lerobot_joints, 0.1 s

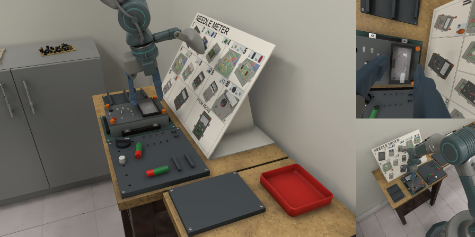R joints 11 39 100 16 29 87, 642 -89 65, 24 9 -97, 90 -38 19, 60. Torso joints 162. Base. Camera 282 -766 431, 46 73 -50, 84 -55 -3
{"j1.pos": 11.4, "j2.pos": 38.9, "j3.pos": 100.2, "j4.pos": 16.0, "j5.pos": 29.2, "j6.pos": 87.4, "grip.pos": 67, "t1.pos": 161.7, "forward.pos": 0.0, "left.pos": 0.0, "turn_left.pos": 0.0}

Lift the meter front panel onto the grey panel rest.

{"j1.pos": 8.8, "j2.pos": 40.7, "j3.pos": 96.3, "j4.pos": 3.6, "j5.pos": 34.7, "j6.pos": 94.0, "grip.pos": 67, "t1.pos": 161.7, "forward.pos": 0.0, "left.pos": 0.1, "turn_left.pos": 0.0}
